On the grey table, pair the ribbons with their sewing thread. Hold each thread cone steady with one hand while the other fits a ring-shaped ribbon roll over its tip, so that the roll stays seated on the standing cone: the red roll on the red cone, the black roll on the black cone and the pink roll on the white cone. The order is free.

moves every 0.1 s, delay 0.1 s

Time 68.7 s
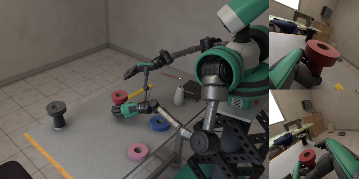C532 R506667536460558429409484538096t515486622i520603625m504607625r488608621l472603603e618645608 L480702525451551571585512551049t516486624i521423625m504420625r488420622l473424609e573680433

R554500528499497499500e551486531 L483479508i501508500m500508498r500504499e477497505
R553500528499497499500 L474484512e472499512
R553502528499497499500 L467490516499500500500e470501519
R553503528499497499500 L461492518e468501524
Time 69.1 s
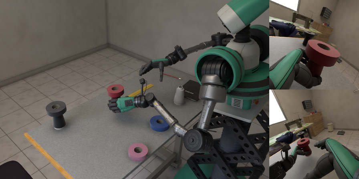C532 R528666548462558428408485536096t515486622i520603625m504607625r488608621l472604603e639642620 L474694528451551571585512551049t516486624i522423625m504420625r487420621l473424609e565679435

R553505528499497499500 L458495519e468501527
R553508528499497499500 L457498519e470500529
R551512527499497499500 L460500519e473498529
R547517524500497499500 L464501517
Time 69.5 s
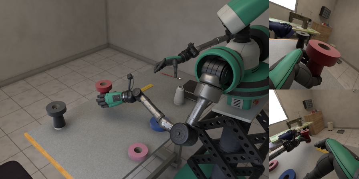C532 R549668559464557426407486534096t515486622i520603625m504607625r488608621l472604603e662634626 L457692536451552570585513550049t516486624i522423626m504420625r487420621l473424609e552679446

R543523522500497499500 L467502515499500499500
R537533520499497499500 L469504514
R531542518 L471506514
R523546513500498499500 L475512512
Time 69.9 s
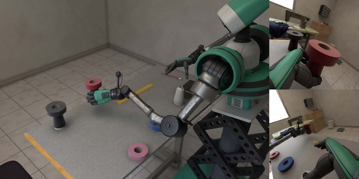C532 R566677568467557425406487531096t515486622i520603625m504607625r488608621l472604602e677621625 L443693542451552570586512550049t516486624i522423626m504420625r487420621l473424609e543678457

R517543509500498499500 L481515510
R512534506500498499500 L488518506
R508524504 L495519502
R504512501 L499517500e501502505
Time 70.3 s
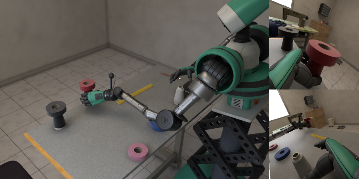C532 R574693572469557424405488529096t515486622i520603625m504607625r488608621l472604602e676622626 L434699547452553570586512550049t516486624i522423626m504420625r487420621l473424609e540678466

L501514500
L500510500
L500507500
L500503500
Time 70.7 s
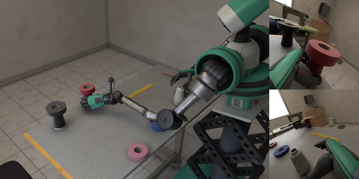C532 R575696572470557424405488529096t515486622i520603625m504607625r488608621l472604602e675624626 L434705547451553570586512550049t516486624i522423626m504420625r487420621l473424609e541679468

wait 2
L501501500t500487498i499506499m500506499r500502500
Lt500497500i500501500m500501500r500501500
Lt500501500i500499500m500499500r500499500l500499500
Lt500501500i500499500m500499500r500499500l500498500
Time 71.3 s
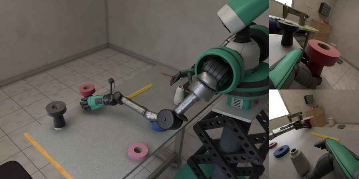C532 R575696572470557424405488529096t515486622i520603625m504607625r488608621l472604602e675624626 L434706547451552570585513550052t516487624i522422626m504419625r487419622l473424609e541679468

Lt500502500i500498500m500498500r500498500l500497500
R500500500 Lt499502500i500498500m500498500r500497500l500497500
Lt499507500i500492500m500493500r500493500l500491500
Lt499511500i500488500m500489500r500489500l500487499
Lt499514500i499485500m500486500r500487500l500485498
Lm500492500
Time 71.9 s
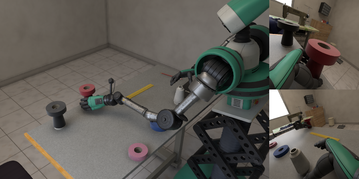C532 R575697572470557424405488529096t515486622i520603625m504607625r488608621l472604602e675624626 L434706547451553570586512550067t515494624i522413626m504411626r487411622l472414609e541679468

Lt500505500
Ll500497499
L500499498
L503498493
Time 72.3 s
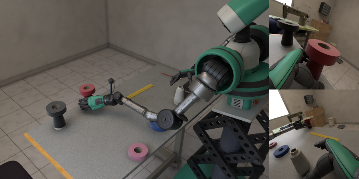C532 R575697572470557424405488529096t515486622i520603625m504607625r488608621l472604602e675624626 L434706547451553570586512550086t515504624i521403626m504403626r487403622l472403606e541679468

L507497488
L511496482
L513495476
L517494471500499500500e511498465
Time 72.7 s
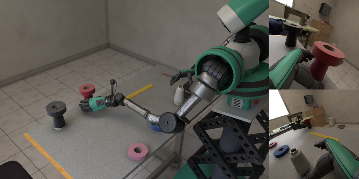C532 R575697572470557424405488529096t515486622i520603625m504607625r488608621l472604602e675624626 L437705541451553570585512550085t515504624i521403626m504403626r487403622l472402606e543679463

L519492465t500504500i500495500m500495500r500495500l500497498
L521492459499498500500t500510498i500490498m500490499r500492500l500494497
L521492452499497499500t500512496i500489496m500488497r500488498l500490494
L521492449499496499500m500491498l499491495e521487454
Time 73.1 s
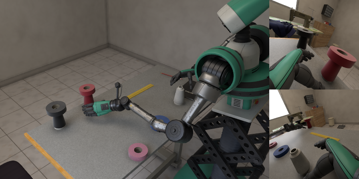C532 R575697572470557424405488529096t515486622i520603625m504607625r488608621l472604602e675624626 L445702526450553568584513552096t515510624i521395625m504396625r487396622l473399604e549678448

L520492446498496499500i500494497l499494496e522483454
L518492445498496500500i500496498e524481458
L517492444499496500500l499498498
L517492444499496499500l499497498
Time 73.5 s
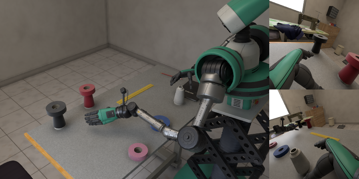C532 R575696572470557424405488529096t515486622i520603625m504607625r488608621l472604602e675624626 L453699504446555564581513557096t515516621i521394624m504389624r487390620l472394601e558672429

L518493444498496499500e533480469
L521493446498496499500e537480472
L526493447499496499500e542480476
L531493450499495499500l500499499e548482481
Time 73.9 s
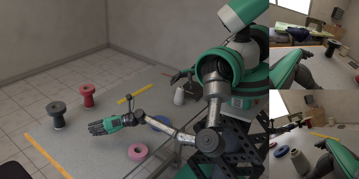C532 R575697572470557424405488529096t515486622i520604625m504607625r488608621l472604602e675624626 L461697482444558560578513561096t515516621i521394624m504389624r487390620l472392600e571664416

L536492453498495500500e552481485
L541492458498496500500e557480490
L544492460498496500500l499497498e564485500
L545492462499496499500e569491512
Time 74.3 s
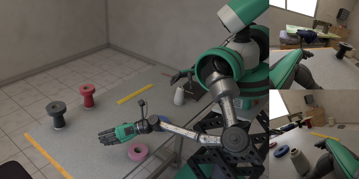C532 R575697572470557424405488529096t515486622i520604625m504607625r488608621l472604602e675624626 L476694464441559555575514565096t515517621i521394624m504389624r487390620l472394601e591656410

L544493461499495499500e569492520
L540493458499495500500l500499499e560482518
L539495458498496500500e551475517
L543499466498497499500l500501500e549473521
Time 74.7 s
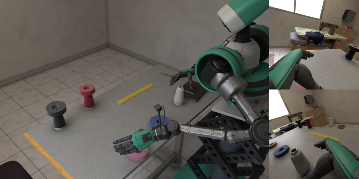C532 R575696572470557424405488529096t515486622i520604625m504607625r488608621l472604602e675624626 L493691447438561550570515569096t515517621i521394624m504389624r487390620l472392600e618651415

L546503480499497499500e551482533
L542509500500497500500e543493538
L531516513500497500500l500498499e528503533
L514520517l500498499e511511520
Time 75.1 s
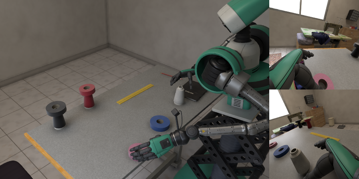C532 R575696572470557424405488529096t515486622i520604625m504607625r488608621l472604602e675624626 L511693441436562546567515572096t515516621i521394624m504389624r487390620l472395602e637643427

L502518512500499500500e501513509
L498511506l499498498e498509503
hold
Ll499498498
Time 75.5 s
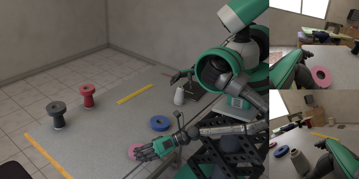C532 R575696572470557424405488529096t515486622i520604625m504607625r488608621l472604602e675624626 L512699446436562545566516573096t515516621i521394624m504389624r487390620l472393601e640647433

Ll499496498
Rt500501500i501499500m500498500l500499501 L500500500
R499504495t500506502i501495501m500494500r500494501l500496502 L497503502
R496510487t500510502i500496500m500495500r500490501 L493508506l500501500e491508494
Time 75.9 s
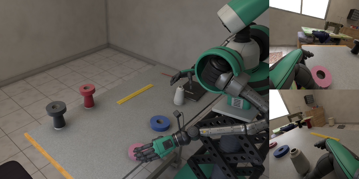C532 R575697572470557424405488529096t515487623i521601626m504606625r488608621l472603603e675624626 L512699446436562545566516573096t515516621i521394624m504389624r487390620l472391599e640647433

R494515479i500500499m500494500r500493501l500499500 L489512510e486513492
R493517475499500500500m500495500r500495500l500498501 L487515511e484515492
R492515474t500501500i500504498 L488516510e485515494
R492512474500500500500i500507498m500499500r500497500l500503498 L490517508i500498499m500502500r500501501l500501502e486514495
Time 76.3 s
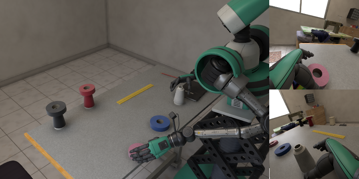C532 R572703564470556423405488528086t515497625i521595627m504599625r488599622l472600604e674634625 L508704450436562545566516573096t515516621i521394624m504389624r487390620l472392599e635652431

R494509477t500507501i500505499m500498501r500498500l500507496 L493515507499500499500t500498501i501500500r500502501l500502502e489511496
R496506481t500502500i500505498m500497500r500498500l500504498 L495512505t500494502i500502501m500503501e491508497
R497503489i500501499m500497500l500497502 L498507503t500498502i500497499m500501501e495504499
Ri500498499l500493504 L499504501e497502499
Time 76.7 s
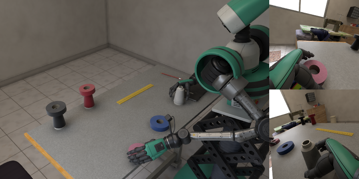C532 R570706555471557423405488528083t515500625i521599626m504596625r488596621l472605602e678650618 L505710452437563544567516573096t515513622i521397625m504392624r487391621l472394601e630657429

Ri500496499l500494503 Le501501501
Ri501500500m500499500r499498500l500495502 L500500500t500499501i500501501m500501501r500501501
Rt500507501i500499501m500497500r499495500l500494503 Lt500493502i500507502m500507501r500507501l500505503
Rt500503500i500495500m500497500r500497500l499506497 Lt500488502i500512502m500512501r500512501l500509505
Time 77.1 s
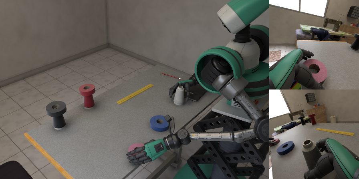C532 R570706555470557423405488528083t515499625i521597625m504595625r487595621l472596606e679653617 L505711453437563544567516573096t515514622i521395624m504392625r487392621l472394601e630658430

Rt500507500i500489500m500492500r500493500l500504499 Lt500487502i500508501m500512500r500512500
Rt500508499i500491499m500488500r500489500l500498501 Lt500499501m500505500r500505500l501506503
Rt500509499i500490499m500488500r500488500l500491504 Lt500501501i500503500m500499500r501500500
Rt500510500i500488500m500489500r500489500 Lt500499501i500499500m500501500r500501500l500502501
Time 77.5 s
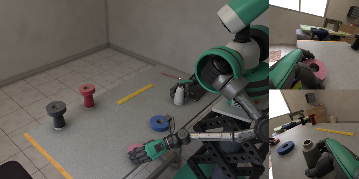C532 R570706555470557423405488528063t515508625i521587625m504584625r487584621l472597606e679653617 L505711453437563544567516573091t515508624i521404626m504400625r487403621l472404606e630658430

Rt500504500i500494500m500495500r500495500l500490502 Lt500491502i500503500m500502500
Rt500499500i500495500m500501500r500496500l500488501 Lt500483503i500507501m500506500r500502500
Rt500505500i500499500m500499500r500499500l500488500 Lt500480503i500510501m500507501r500503500l500501500
Rt500513499i500495500m500496499 Lt500484502r500504500
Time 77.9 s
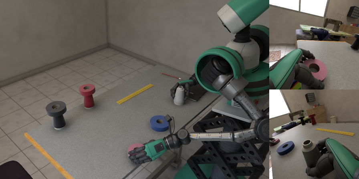C532 R570706555470557423405488528054t516510624i521578625m504580625r487578622l472582610e679653617 L505711453437563544567516573081t516501626i521410626m504400625r487403621l472405607e630658430

Rt500521497i500492499m500494499r500498500 Lt499485501i500506500m500509500l500501500
Rt500521497i500491499m500494499 Li500507500r501505501
Rt500521497i500489499m500492499l500497500
R500500500r501497499
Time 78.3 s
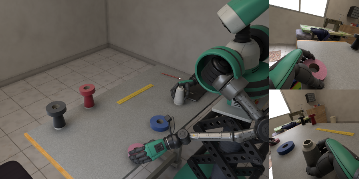C532 R570706555470557423405488528051t516513624i521577625m504580625r487578622l472577609e679653617 L505711452437563544567516573080t516500626i521410626m504400625r487404621l472407607e630658430

hold
Ri499490498
hold
R500499500 L500498500
R500496500 L500491500500501500500e498492492
R500492501 L500483500500503500500e498484485
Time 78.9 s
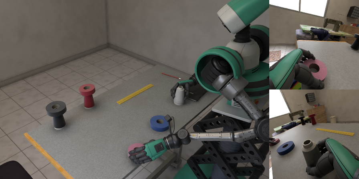C532 R570706555470557423405488528051t516513624i521577625m504579626r488578621l472574609e679653617 L505710453437563544567516573080t516500626i521411626m504401625r488404622l472407607e630657430

R498490502500502500500 L499475500500506500500e495474476
R496491503500504500500 L496471501500510500500e488467469
R495494502499506500500 L491472503500514500500e480468468
R495497504500508500500 L487477507500517499500e480479476
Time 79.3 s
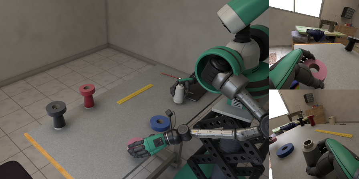C532 R569703555468557424406488531051t515513624i521577625m504579626r488578621l472574609e682655615 L504700453441563551574516566080t516500626i521411626m504401625r488404622l472407607e627648421

R496500506500510500500 L487483515500519499500e481491484
R496498506500511500500 L490485524501520501500e482496487
R496501504500510499500 L495489531501520501500e479498488
R495500504500509500500 L497489537500521500500e476499488
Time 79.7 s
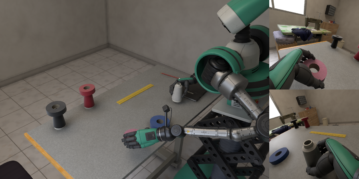C532 R566702558458557429411489544051t515513624i521577625m504579626r488578621l472574609e688665605 L500693460457563565589516544080t516500626i521411626m504401625r488404622l472407607e619642413

R496501503500508500500e508518474 L497489543500521500500e470497486
R497503504500507500500e506517476 L498491547500521500500e462496484
R496505504e502512483 L499490551500521500500t498485501m501508500r500503500e457497485
R496509503500502500500e499508491 L500491554500520499500e457506491
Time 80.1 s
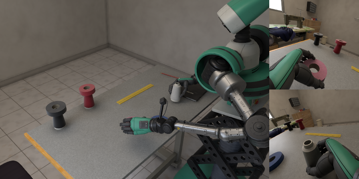C532 R564703559451557434416489553051t515513624i521577625m504579626r488578621l472574609e691672596 L499689478477563574597516516080t516500626i521411626m504401625r488404622l472407607e607641407

R497508502 L501490557500519500500e460518499
R499506501 L503491558500518500500e465531507
R500502500 L507491558500518500500e465531510
L511491557500517500500e461523510
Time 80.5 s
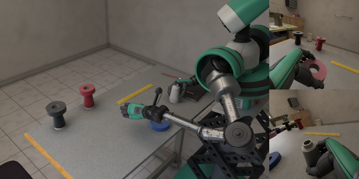C532 R563706560451557434416489553051t515513624i521577625m504579626r488578621l472574609e690674594 L501685502498563577598516490080t515500626i521411626m504401625r487404622l472407607e591648406

L514491556500516500500
L517493556500516500500
L521493554500516500500
L526492552500516499500
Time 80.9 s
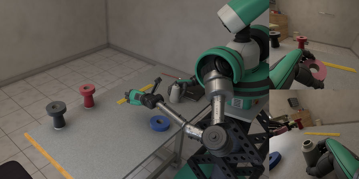C532 R563706560451557434416489553051t515513624i521577625m504579626r488578621l472574609e691674593 L508682525516563576593516467080t515500626i521411626m504401625r487404622l472407607e574656410

Rr499498500 L530491550500516499500
L533491548500516500500
L537491545500516500500
L541491541500517500500
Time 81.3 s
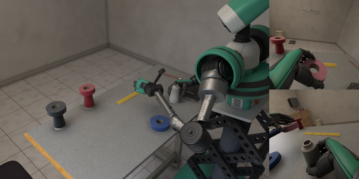C532 R563706560451557434416489553051t515513624i521577625m504579626r487578621l472574609e691674593 L521679545533564570583515447080t515500626i521411626m504401625r487404622l472407607e557658417

L545492535501518500500
L547493528501517499500
L547496519500515499500
L543499512500513499500t500485501
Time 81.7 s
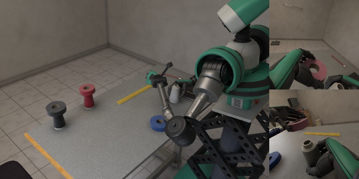C532 R563706560451557434416489553051t515513624i521577625m504579626r487578621l472574609e691674593 L539676558549564560568515428080t515500626i521411626m504401625r487404622l472407607e544659427

L534503507501510500500
L523505503501508500500
L511504501
L503501500
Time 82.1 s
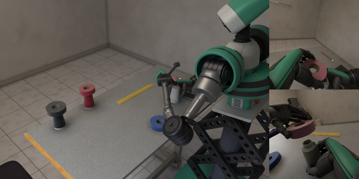C532 R563706560450557434416489553051t515513624i521577625m504579626r487578621l472574609e691674593 L552678560556564553558516420079t515500626i521411626m504401625r487404622l472407607e543662430

L500499500500500499500
L500499500
hold
hold
hold
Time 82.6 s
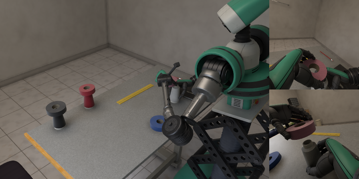C532 R563706560451557434416489553051t515513624i521577625m504579626r487578621l472574609e691674593 L552678560557564552558515420079t515500626i521411626m504401625r487404622l472407607e543662431

L508500501
L515501502
L521502503t501484501i499507500m501509501r500504500l500501501
L521502502501500501500
L518502502
